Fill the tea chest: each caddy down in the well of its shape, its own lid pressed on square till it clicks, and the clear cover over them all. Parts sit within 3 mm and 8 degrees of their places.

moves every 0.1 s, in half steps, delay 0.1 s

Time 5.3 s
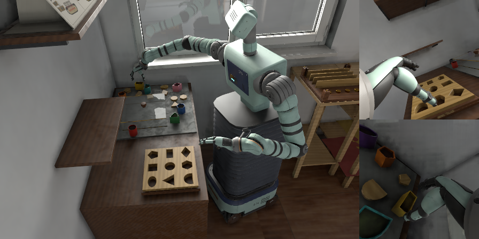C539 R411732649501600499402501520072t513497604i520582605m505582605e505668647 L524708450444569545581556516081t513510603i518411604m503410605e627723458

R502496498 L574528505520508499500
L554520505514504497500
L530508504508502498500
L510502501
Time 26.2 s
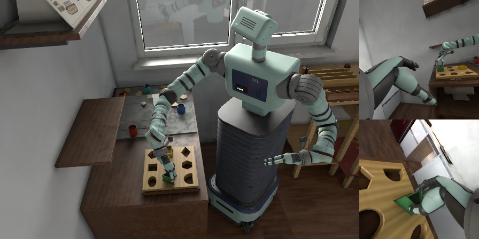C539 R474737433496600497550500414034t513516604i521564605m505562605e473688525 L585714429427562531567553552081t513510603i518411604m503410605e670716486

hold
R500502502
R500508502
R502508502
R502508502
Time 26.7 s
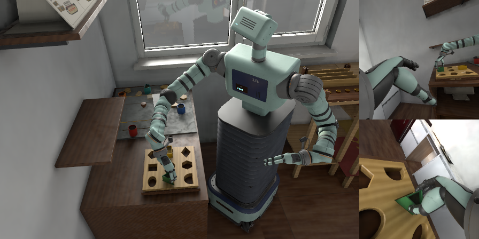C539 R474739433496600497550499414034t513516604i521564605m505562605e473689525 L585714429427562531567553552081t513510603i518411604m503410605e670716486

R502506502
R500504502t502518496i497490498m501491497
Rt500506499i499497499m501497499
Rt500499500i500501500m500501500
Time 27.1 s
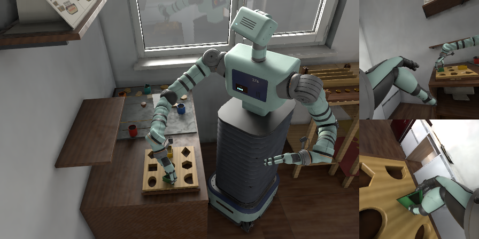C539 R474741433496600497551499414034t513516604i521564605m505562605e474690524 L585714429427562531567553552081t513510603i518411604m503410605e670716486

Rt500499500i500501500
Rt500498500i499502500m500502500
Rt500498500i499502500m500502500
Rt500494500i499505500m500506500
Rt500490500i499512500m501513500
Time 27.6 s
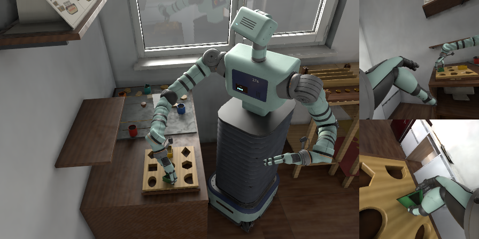C539 R474741433496600497551500414040t513513604i521568605m504565605e474690524 L585714429427562531567553552081t513510603i518411604m503410605e670716486

Rt500488500i498516499m501515499
Ri498512500m501509500
Ri499501500m500503500
Ri500495500
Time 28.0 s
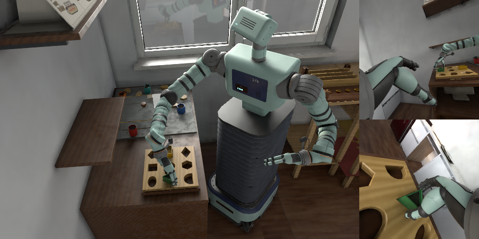C539 R474741433496600497550500414067t513501604i520584605m505579605e474690524 L585714429427562531567553552081t513510603i518411604m503410605e670716486

Rm500499500
R502496502
R502494502
hold
R500490500
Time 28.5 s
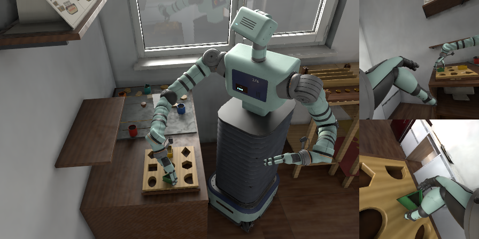C539 R474740433496600497550500414065t513500604i520578605m505578605e474690525 L585714429427562531567553552081t513510603i518411604m503410605e670716486

R500474502
R498456508500502500500
R482450533502514500500
R464454564502530498500
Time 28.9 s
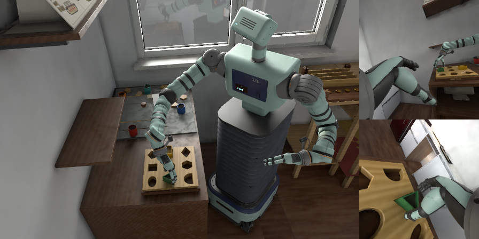C539 R473735434496600497550500413065t513500604i520578605m505578605e472688526 L585714429427562531567553552081t513510603i518411604m503410605e670716486

R448466589500540498500
R437476606500548498500
R433482612500552498500
R433486612500552496500
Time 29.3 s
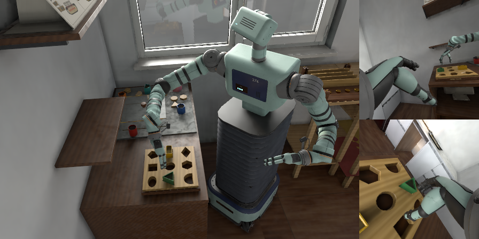C539 R462728451496600499523500403065t513500604i520578605m505578605e464683546 L585714429427562531567553552081t513510603i518411604m503410605e670716486

R435490612502552496500
R435490612502552498500
R433492612500552498500
R433496612500552498500
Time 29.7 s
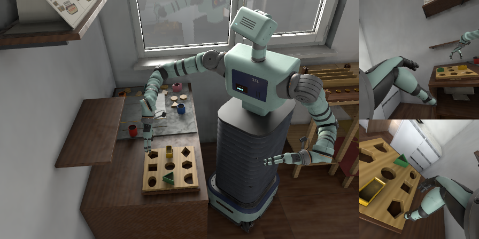C539 R447726476498600500482500402065t513500604i520578605m505578605e463675571 L584714429427562531567553552081t513510603i518411604m503410605e670716486

R435498612500554498500
R435500610500552498500
R435504610500552500500
R437506606502550500500
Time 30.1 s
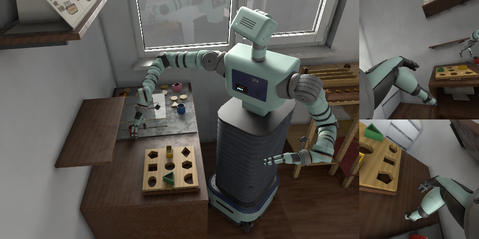C539 R432726501500600500444500417065t513500604i520578605m505578605e468665588 L584714429427562531567553552081t513510603i518411604m503410605e670716486

R444510595502544500500
R453516575500536500500
R471524548500524500500
R487528523500512500500
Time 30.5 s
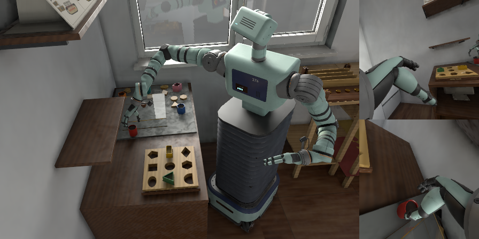C539 R419729521500600500420500440065t513500604i520578605m505578605e471658596 L584714429427562531567553552081t513510603i518411604m503410605e670716486

R498516508
R502504502
hold
hold
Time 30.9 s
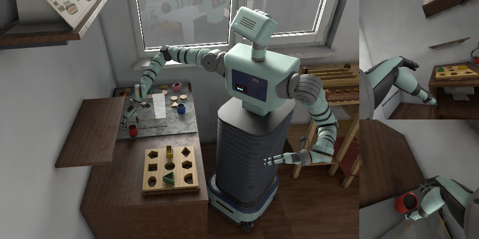C539 R417733524501600500417500444065t513500604i520578605m505578605e472660596 L584714429427562531567553552081t513510603i518411604m503410605e670716486

hold
hold
hold
R502494498
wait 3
R502504500
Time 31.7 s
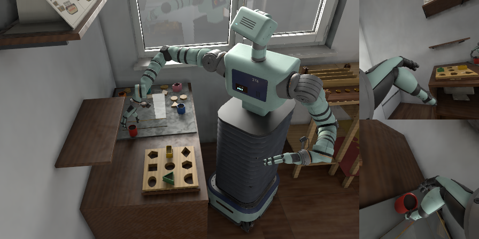C539 R417733524500600500417500444065t513500604i520578605m505578605e471660596 L584714429427562531567553552081t513510603i518411604m503410605e670716486

R502512502
R502518502502502502500
R502522500
R502520500500500500500
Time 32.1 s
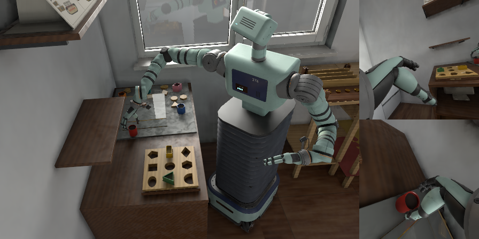C539 R417736524500600500417500445065t513500604i520578605m505578605e471663595 L584714429427562531567553552081t513510603i518411604m503410605e670716486

R504518500t500504500i500495500m500497500
R502510502t500509500i500490500m500492500
R502504500t500513500i500486500m500488500
Rt500513500i500488500m500488500
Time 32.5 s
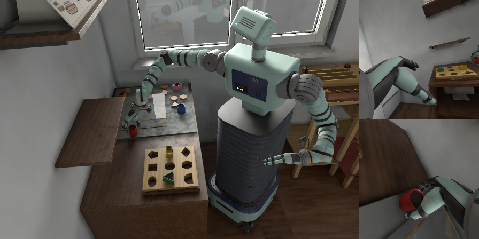C539 R416740524500600500417500445057t513504604i520573605m505575605e472666595 L584714429427562531567553552081t513510603i518411604m503410605e670716486

R502496500t500510500i500495500m500490500
Rt500499500i500500501m501500500
Rt501509499i500496500m500497499
R502494500t501519497i499491498m500492497
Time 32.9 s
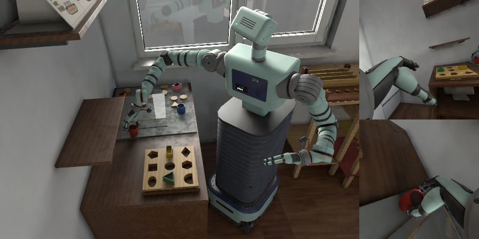C539 R417741524500600500417500445045t513509605i520567606m506567606e472667595 L584714429427562531567553552081t513510603i518411604m503410605e670716486

R506480494t502526495i499487498m499488497
R515462485
R530456464t502526495i499486498m500487497
R548458443
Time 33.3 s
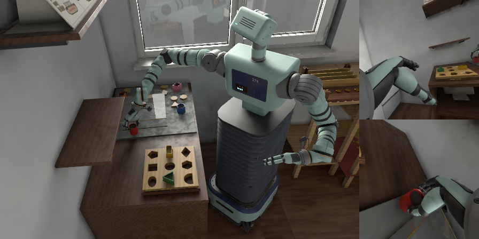C539 R419736522500600500416500445042t513511604i520565605m505566605e471664595 L584714429427562531567553552081t513510603i518411604m503410605e670716486

R563460424t502526494
R572462412
R574466408
R574470406
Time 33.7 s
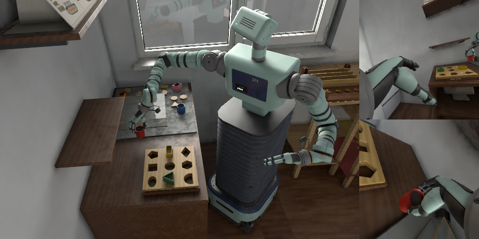C539 R433728504500600500416500445041t513511605i521565606m506565605e469667590 L584714429427562531567553552081t513510603i518411604m503410605e670716486

R576472404
R578474405
R578478405
R576482404500502500500
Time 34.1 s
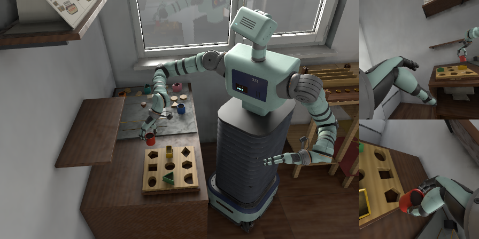C539 R450723483500600500416500445041t513511605i521565606m506565605e465677574 L584714429427562531567553552081t513510603i518411604m503410605e670716486

R576486406
R574492408
R565502420
R552510437
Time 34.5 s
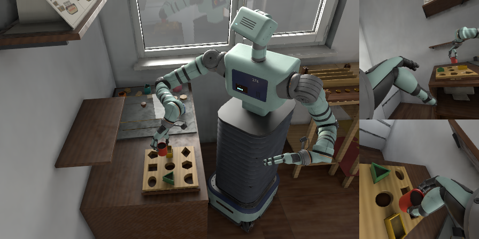C539 R466721462500600501416500446041t513511605i521565606m506565605e465686550 L584714429427562531567553552081t513510603i518411604m503410605e670716486

R532518462
R517524483
R506516496
R502504502
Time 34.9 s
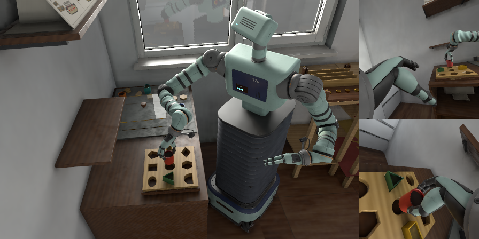C539 R472726455500600501416500446041t513511605i521565606m506565605e469690538 L585714429427562531567553552081t513510603i518411604m503410605e670716486

hold
hold
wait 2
R500496504
hold
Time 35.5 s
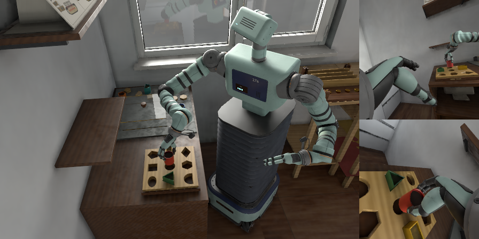C539 R472726455500600500416500446041t513511605i521565606m506565605e469691539 L585714429427562531567553552081t513510603i518411604m503410605e670716486

hold
hold
R500504502
R500514502498500498500
R502518502
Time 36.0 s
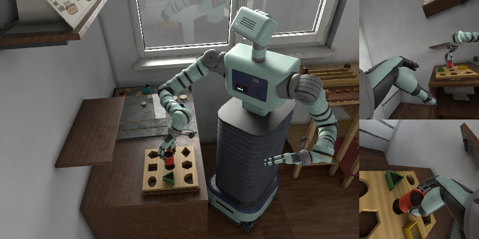C539 R472727455500600501416500446041t513511605i521565606m506565605e469691539 L585714429427562531567553552081t513510603i518411604m503410605e670716486

R502520504t503526494i497486497
R502522502
R500522502
R500518502e500502502
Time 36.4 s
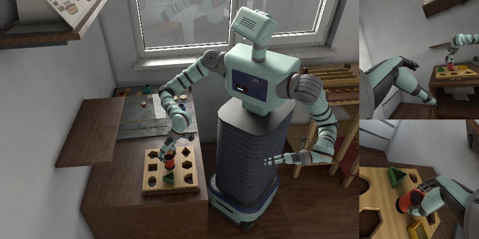C539 R472732455501600500416501446041t514511605i520565605m505565605e471693540 L585714429427562531567553552081t513510603i518411604m503410605e670716486

R500514502
R500510502
R502508502
hold
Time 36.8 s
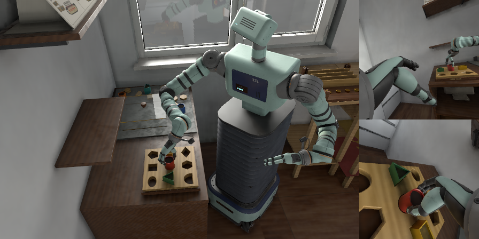C539 R472736455501600500416501446041t514511605i520565605m505565605e471694541 L584714429427562531567553552081t513510603i518411604m503410605e670716486

hold
hold
R500504502
R500508502t501526494m500488497
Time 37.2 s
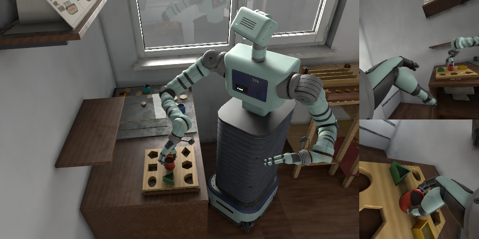C539 R472737455501600500416501446041t514511605i520565605m505565605e471694541 L585714429427562531567553552081t513510603i518411604m503410605e670716486

R502510500
R502508500
R500506502
R500504502t500520497i499489498m500491498
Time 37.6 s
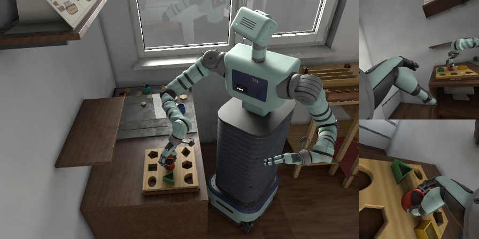C539 R472740455501600500416501446041t514511605i520565605m505565605e472695541 L585714429427562531567553552081t513510603i518411604m503410605e670716486

Rt500507499i500496499m500497499
Rt500499500i500501500m500501500
Ri500501500m500501500
Rt500499500i499502500m500502500
Rt500498500i500502500m500502500
Rt500495500i500506500m500506500
Rt500493500i500508500m500508500
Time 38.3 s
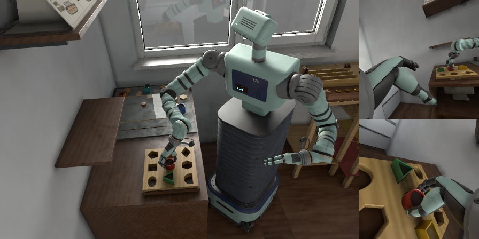C539 R472741455501600500416501446047t514508605i520568605m505568605e472696541 L585714429427562531567553552081t513510603i518411604m503410605e670716486

Rt499495500
Rt499498500
hold
R502496502
R502494502t500501500
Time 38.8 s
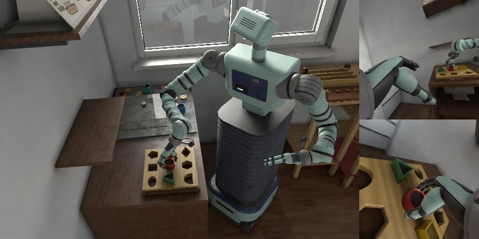C539 R472741455501600500416501446061t513502605i520576605m505575605e472696541 L585714429427562531567553552081t513510603i518411604m503410605e670716486

hold
R500490502
R500474502
R498458508500502500500
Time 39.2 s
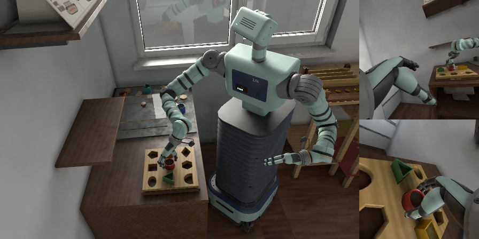C539 R472740455501600500416501446060t513503605i520576605m505576605e472695541 L585714429427562531567553552081t513510603i518411604m503410605e670716486

R480452533500510500500
R462456564500518500500t500497500i500503500m500503500
R446468589500524500500t500494500i500506500m500506500e477468575
R435478604500528500500
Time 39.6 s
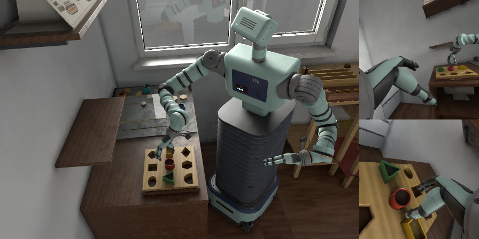C539 R468731462501600499412500452061t513502605i520576605m505576605e469692547 L585714429427561531567553552081t513510603i518411604m503410605e670716486

R431484612500530500500
R431486612502532500500
R429488612502532500500
R429490614502532500500
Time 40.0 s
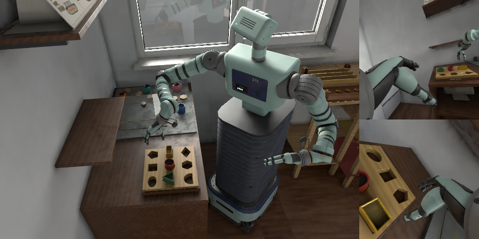C539 R452727486501600499404500473072t513497605i520581605m505581605e466683567 L584714429427562531567553552081t513510603i518411604m503410605e670716486

R431490614502532500500
R431490612502532500500
R431490612502532502500
R433492610502530502500
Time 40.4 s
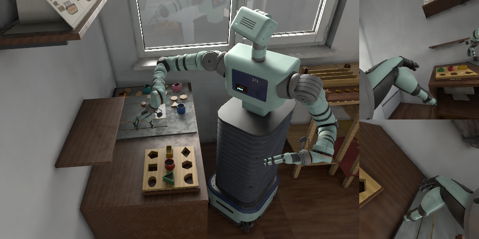C539 R436726510501600499400501497072t513497605i520581605m505581605e468671586 L584714429427562531567553552081t513510603i518411604m503410605e670716486

R433494610502530500500
R431494612502532500500
R431494612500532500500
R433496610500530502500
